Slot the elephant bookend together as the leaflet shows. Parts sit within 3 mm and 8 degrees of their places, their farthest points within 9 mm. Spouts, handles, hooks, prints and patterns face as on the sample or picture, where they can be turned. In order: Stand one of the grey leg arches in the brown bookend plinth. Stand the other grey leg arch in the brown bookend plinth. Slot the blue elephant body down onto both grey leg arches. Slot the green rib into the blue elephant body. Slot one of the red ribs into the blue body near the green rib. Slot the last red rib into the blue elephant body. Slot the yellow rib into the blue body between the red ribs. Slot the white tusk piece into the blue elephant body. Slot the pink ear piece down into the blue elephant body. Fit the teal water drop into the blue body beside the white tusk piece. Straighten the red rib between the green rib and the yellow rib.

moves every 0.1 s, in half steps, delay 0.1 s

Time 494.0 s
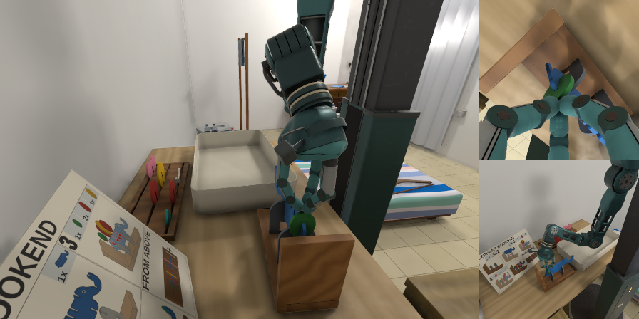C525 R526556324500600498449502586000t500492653i507504654m493504654e542525396

R499500496502450499500t500506497i492496496m507496496
R499500498502450499500
R499500498502452499500
R499500496502454499500t500505498i493496496
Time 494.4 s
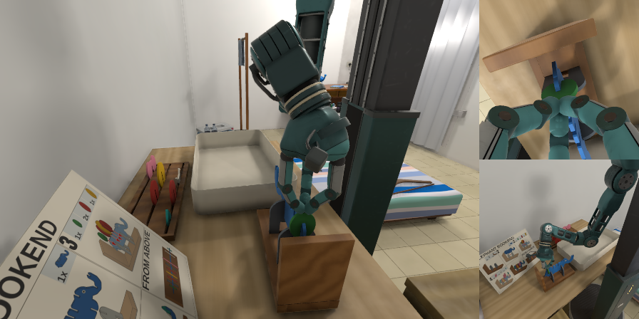C525 R526556323500600499424501565000t500493653i507504654m493504653e538523390

R499502498502464499500
R501504498502476499500
R500510500502488499500
R501518502
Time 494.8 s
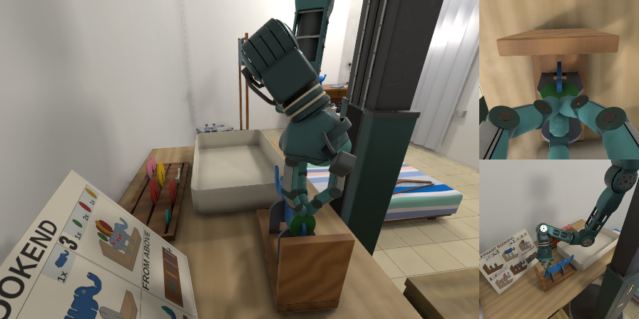C525 R526557323500600500411500545000t500492653i506504654m493504653e536522387

R501524502i494496496
R502526501
R502528501t500504497
R502526501
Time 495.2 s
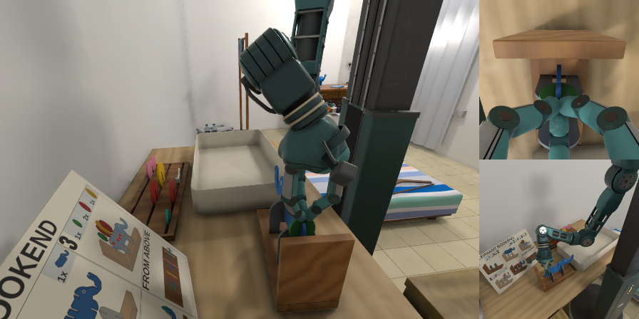C525 R526561323500600500410500545000t500493653i507504653m493504653e537522388

hold
Rm505497497
R501508504
R501502502t500504498
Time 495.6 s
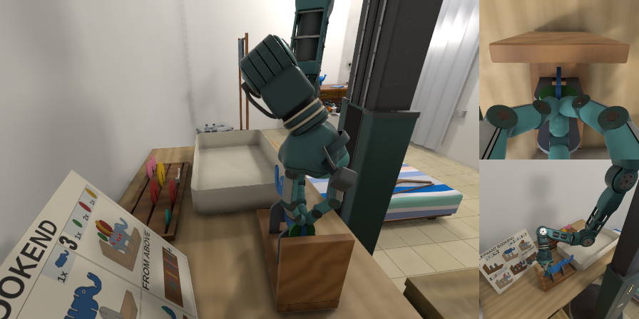C525 R526561322500600499410500544000t500492652i507504653m494504653e537522388

R501500502i494497497
hold
hold
hold
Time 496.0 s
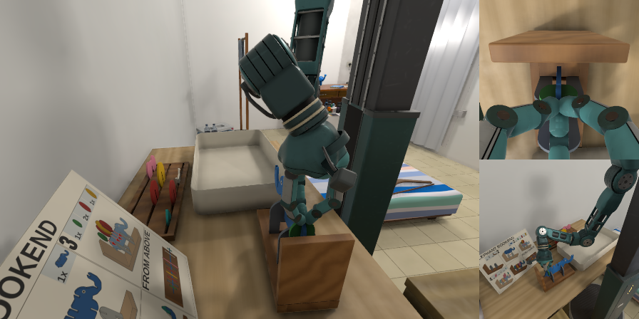C525 R526561322500600500411500545000t500492652i507504653m493504653e537522388

R500494500
R500486500
R500480500
R500482500
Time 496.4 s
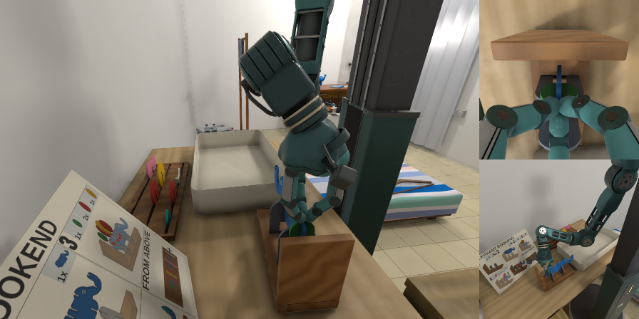C525 R526559323501600500411500545000t500492652i507504653m493504653e537522387

R500488500
hold
Rm505497497
hold
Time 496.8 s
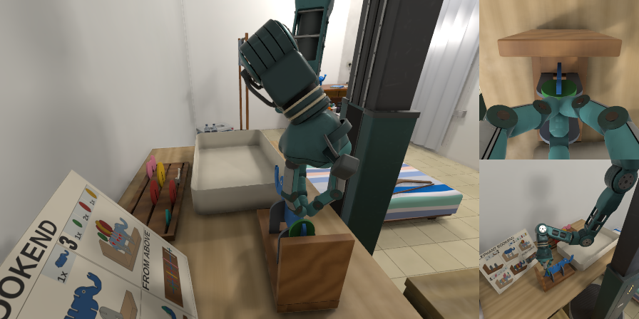C525 R526557322501600500411500545000t500492652i507504653m493504653e536521387

R500498500t500503498i495497497
R500486500t500497499i500500498m499500498
R497474503497498505500t500486500i511506500m489506500
R481474518482488518500t500482500i518510500m483510500
R461484537471478534500t500483501m484509501
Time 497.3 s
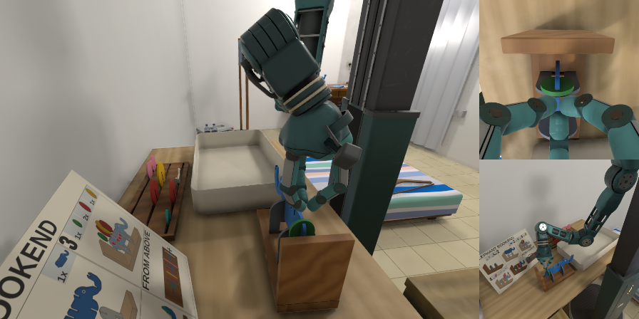C525 R524553324495600495409498542018t500481652i514508652m486508652e537522388

R447500552467468548500t500490500
R438512559469460556500t500496500
R435518562477452561500i501501500
R434520558488448564500
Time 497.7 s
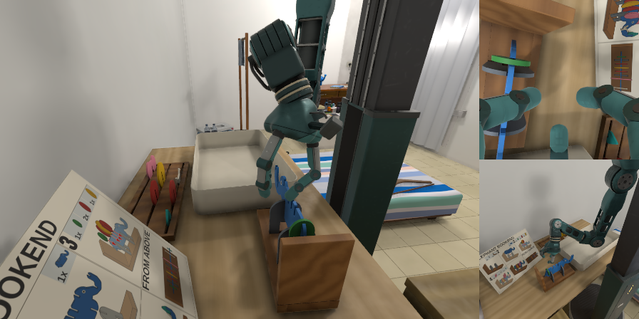C525 R509555336460585465408463515040t500472652i524514653m476514653e545527408

R433522556498446563500t500501500
R433520554508444560500i499500500m501500500
R431520555521442556500
R429520555530440551500
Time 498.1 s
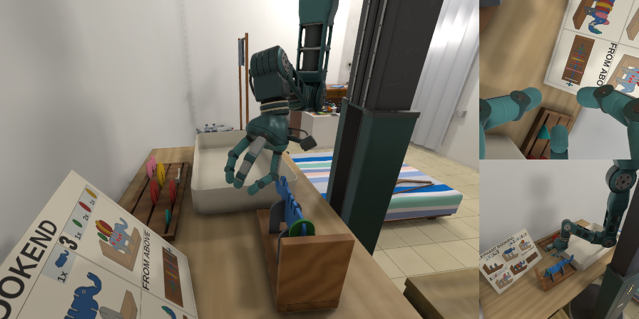C525 R496558346446569452429432481039t500472652i524514653m476514653e553527419

R429518555538438543500
R428518553544438535500
R428518551548438527500
R428518553550438520500
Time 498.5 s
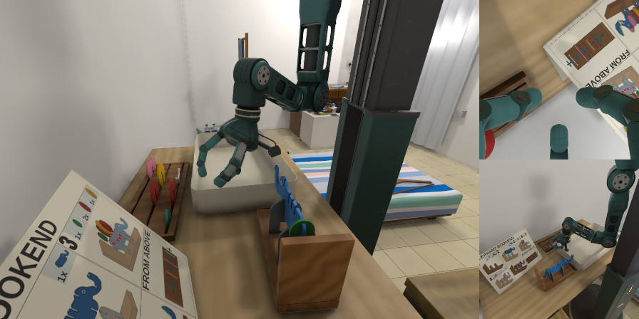C525 R481562358452571448468431435038t500473652i524514653m476514653e552528417

R426516552552438513500
R424516553554438506500
R423514551554438500500
R423514551555438496500
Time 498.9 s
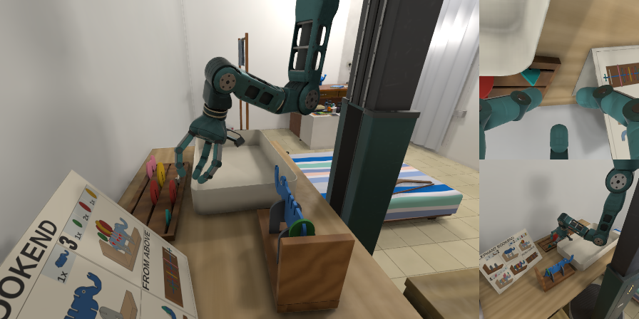C525 R464566372473588462514465407038t500473652i524514653m476514653e540527409

R423516549555438489500
R425516548554440484500
R432514544549446481500
R442516537541454483500
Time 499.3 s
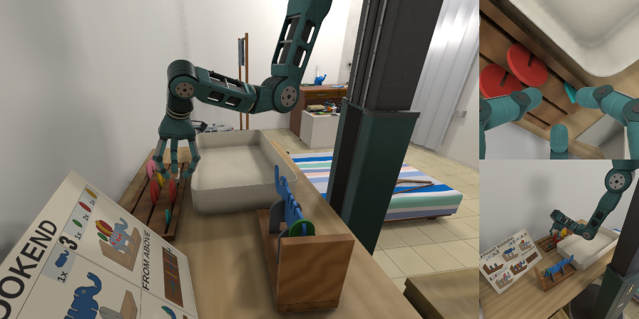C525 R452570382493599487547492412038t500473652i524514653m476514653e523522402

R461520522528468489500
R480522510515484493500
R495514504
R498504501
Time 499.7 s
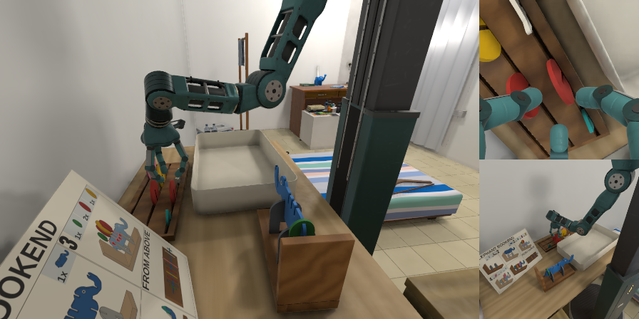C525 R447574386501600500560500420038t500473652i524514653m476514653e516519399

hold
hold
R500508500501500502500t500502500i497498500m503498500
R501518502t500505500i495497500m505497500
R502526501
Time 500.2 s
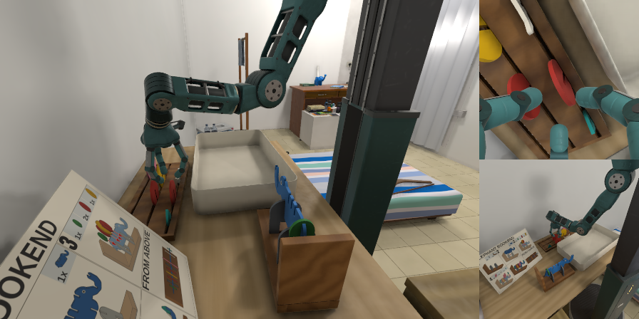C525 R446575386500600500560500420036t500473652i523513653m478513653e517519400

R500528500t500505500i495497500m505497500
R500524500t500505500i495497500m505497500
R500516500t500505500i495497500m505497500
R500508500t500505500i495497499m505497499
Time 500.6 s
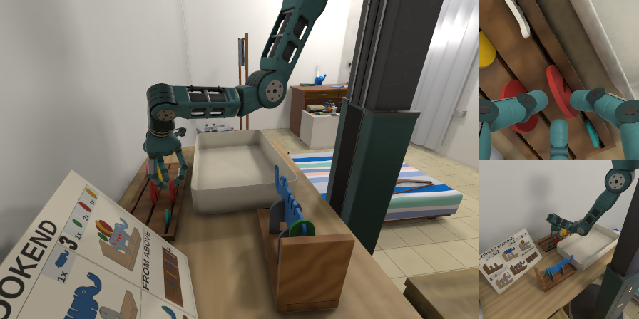C525 R447580386500600500560500420021t500481652i516509653m484509653e517519400

Rt500505500i495497499m505497499
Rt500505500i495497500m505497500
Rt500505500
Rt500505500i500500501m504498500
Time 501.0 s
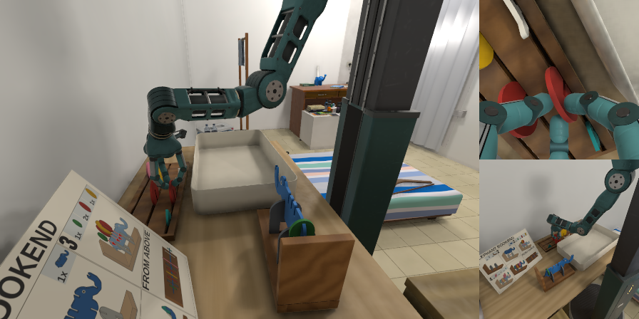C525 R447581386500600500560500420010t500486653i512507653m489507653e517519400

Rt500505500i500500499m500500499
Rt500505500
Rt500506500
Rt500505497i491495496m507496497
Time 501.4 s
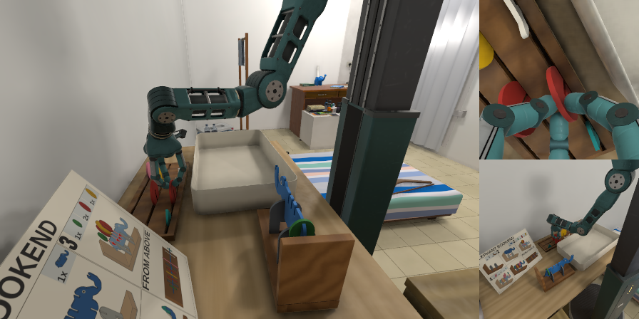C525 R446581386500600500560500420008t500490653i513508653m489506652e517519400

Rt500512492i480489488m518490489
Rt500519486i471483479m527485481
Rt500520486i470483477m525486481
R500498500i471484479m524486481
